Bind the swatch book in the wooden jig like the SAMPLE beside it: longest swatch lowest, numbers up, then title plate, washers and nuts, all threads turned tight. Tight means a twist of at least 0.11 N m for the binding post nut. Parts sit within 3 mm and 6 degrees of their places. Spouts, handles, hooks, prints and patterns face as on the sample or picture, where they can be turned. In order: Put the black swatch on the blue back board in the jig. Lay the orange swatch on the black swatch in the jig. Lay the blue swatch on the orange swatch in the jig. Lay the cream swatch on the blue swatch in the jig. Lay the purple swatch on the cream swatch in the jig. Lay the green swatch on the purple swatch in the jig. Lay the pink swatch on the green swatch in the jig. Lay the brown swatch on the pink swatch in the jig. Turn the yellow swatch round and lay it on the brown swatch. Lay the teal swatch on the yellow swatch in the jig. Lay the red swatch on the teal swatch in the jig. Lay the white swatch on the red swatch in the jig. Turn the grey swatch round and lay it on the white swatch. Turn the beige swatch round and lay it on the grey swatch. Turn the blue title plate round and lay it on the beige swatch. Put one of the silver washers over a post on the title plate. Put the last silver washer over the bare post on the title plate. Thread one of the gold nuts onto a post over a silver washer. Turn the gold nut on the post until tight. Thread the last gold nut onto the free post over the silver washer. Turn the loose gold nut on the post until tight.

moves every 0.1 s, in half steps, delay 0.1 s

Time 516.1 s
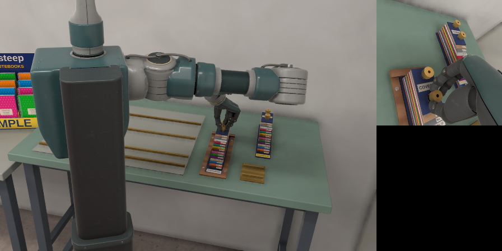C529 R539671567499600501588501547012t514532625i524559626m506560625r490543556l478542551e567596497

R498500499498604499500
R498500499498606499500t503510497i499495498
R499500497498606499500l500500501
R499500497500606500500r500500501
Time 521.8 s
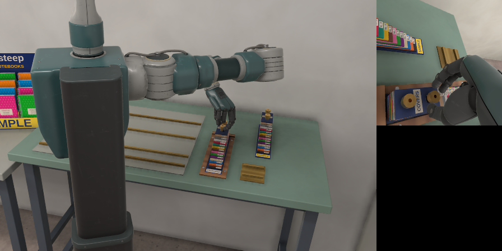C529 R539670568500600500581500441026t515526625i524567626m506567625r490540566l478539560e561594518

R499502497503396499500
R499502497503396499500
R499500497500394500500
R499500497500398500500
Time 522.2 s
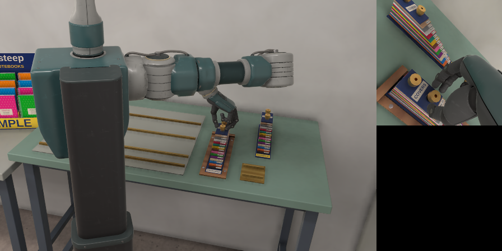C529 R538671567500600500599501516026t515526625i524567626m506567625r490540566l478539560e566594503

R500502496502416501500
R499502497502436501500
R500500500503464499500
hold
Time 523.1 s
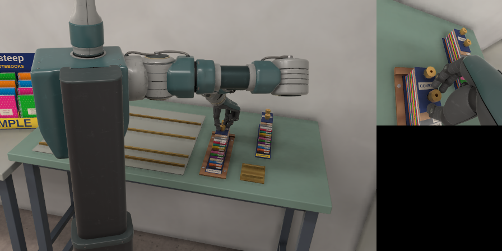C529 R538671567500600500573500568026t515526625i524567626m506567625r490540566l478539560e568591489

hold
hold
Re501534478
Re501542477
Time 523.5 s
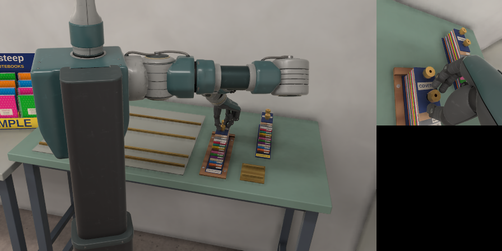C529 R539671567500600500573500568026t515526625i524567626m506567625r490540566l478539560e568593487

hold
hold
R496502500
Rt500506500i500494500m500495500
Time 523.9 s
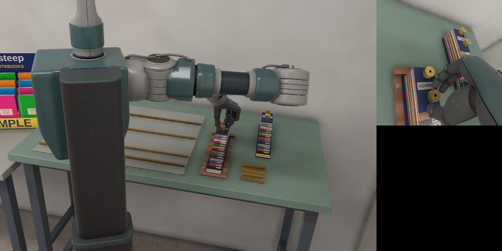C529 R539671567500600500573500568026t515526625i524567626m506567625r490540566l478539560e568596486

hold
Rt500505500i500494500m500495500
Rt500505500i500494500m500495500
Rt500503499i500497499m500499499
Rt500507497i499496498m500498498r500500499l501500499
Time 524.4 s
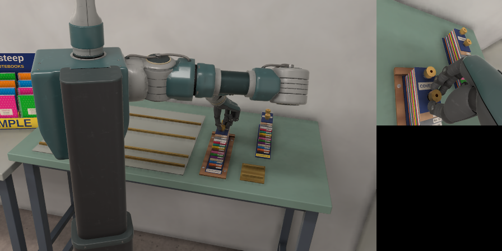C529 R539671567500600500573500568015t515531625i524561626m506561626r490540566l478539560e568596487

R496500498t501512496i499494497m500496497r500500497l501500497
hold
R496498498500512500500m500496499r500500497l501500497
R498500499500536500500r500500497l501501497
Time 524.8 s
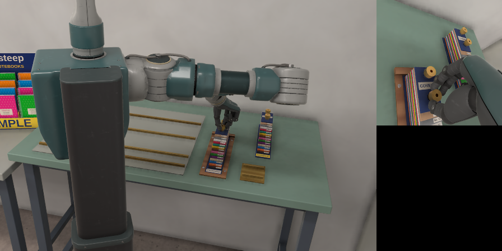C529 R538671567500600500578500563013t515533624i524561625m506561625r490540562l479539556e568596488

R497502501500564500500i498493498
R497502501499586502500r500500497l500500498
R497500501497600501500t503510497l500500498
R498500499498606499500r500501497l500500498
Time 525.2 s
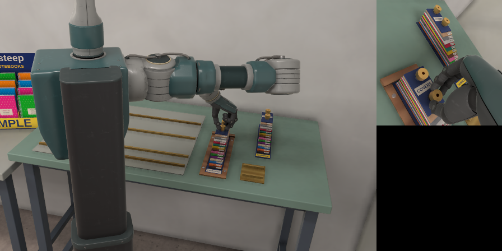C529 R538672567499600500599501512013t514533624i524561625m506561625r490540559l479540554e565595506

R498500499498606499500e473486582
R498500499498606499500l500501499
R498500499500606500500
R499500497499606502500t504510497r500501499l500501499
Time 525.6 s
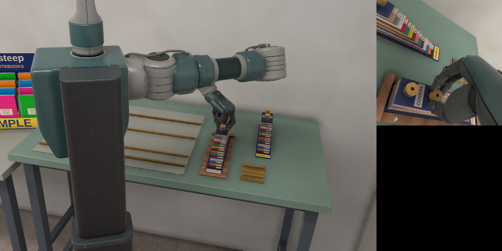C529 R539672568500600500578500437013t514533624i524561625m506561625r490541557l479540552e560593520

R499500497499606502500
R499500497499604502500
R499500497500604500500r499501499l500501499
R499500497500604500500
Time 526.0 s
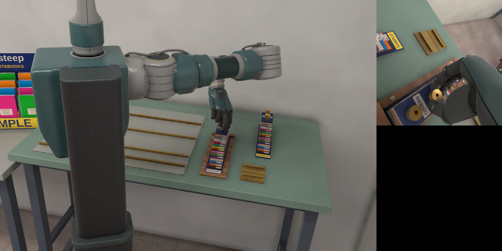C529 R539672568500600500510500400013t515533624i524561625m506561625r490542556l478541551e558594522

R499500497500604500500
R500498496502604501500
R500498496502606501500
R500500496499606502500
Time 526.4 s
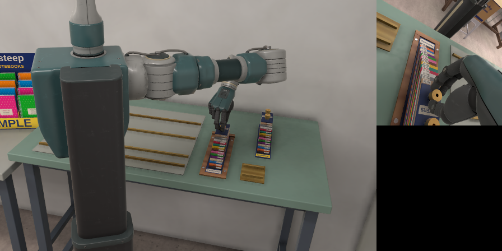C529 R539672568500600500436500423013t515532624i524561625m506560625r490542556l478542551e562594514

R500500496499604502500
R498498495500604500500
R498498495500604500500
R498500495500604500500
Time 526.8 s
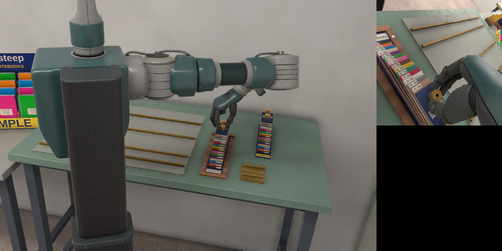C529 R539672567500600499400500492013t515533624i524561625m506560625r490542556l478542551e567592498

R497500497500604500500
R498500495501604498500
R498500495501594498500
R497498497502576501500
